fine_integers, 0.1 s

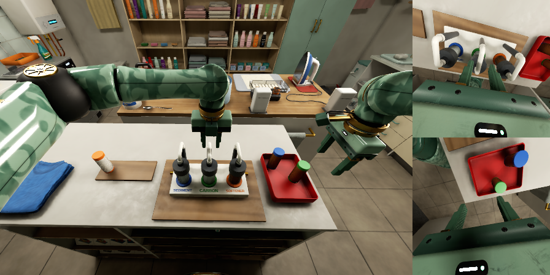R 394 -353 231, 0 0 -100, 100 -1 0, 68. L 470 -12 215, 1 0 -100, -1 -100 0, 34. Base. Head 0 45. Camera 124 1 590, 71 0 -71, 1 -100 0
39376,-35312,23130,-22263,-22139,-8,6839,46969,-1201,21517,31378,-135,138,3425,0,0,0,70,7859

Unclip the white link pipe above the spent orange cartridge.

39377,-35336,23112,-22262,-22139,-12,6839,46844,-4416,22471,31387,-138,66,3425,-1,2,3,52,7864
